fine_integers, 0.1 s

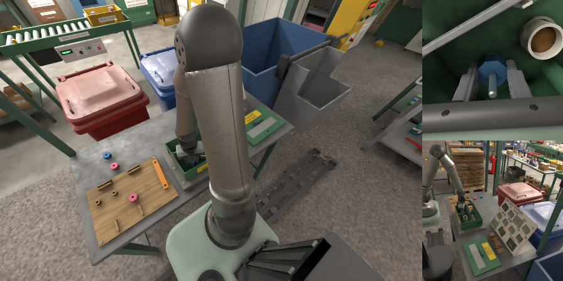R 345 -34 59, 1 -1 -100, -38 -92 1, 35. Base. Camera -8 107 722, 48 -34 -80, -58 -82 0
34472,-3430,5867,30716,-6136,128,3468,0,0,0

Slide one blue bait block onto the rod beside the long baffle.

34468,-3439,5667,30797,-6150,173,4969,2,18,0
